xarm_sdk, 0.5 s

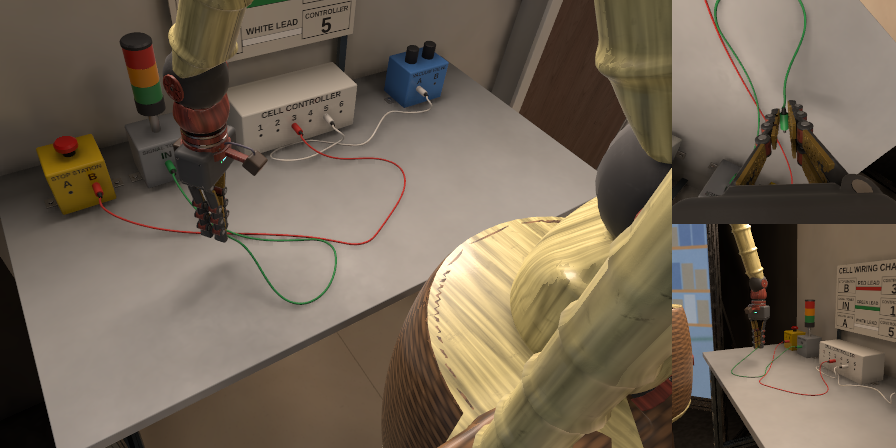R 520 220 90, 0 1 -100, -62 78 1, 13. Base. Camera -58 388 729, 56 -39 -73, -51 -85 7
arm.set_servo_cartesian([520.3, 220.1, 90.2, 179.6, 0.1, -141.5])
arm.set_gripper_position(82)
base.move(0.0, 0.0, 0.0)

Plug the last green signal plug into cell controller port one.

arm.set_servo_cartesian([593.2, 115.2, 88.4, 180.3, -0.1, -161.2])
arm.set_gripper_position(0)
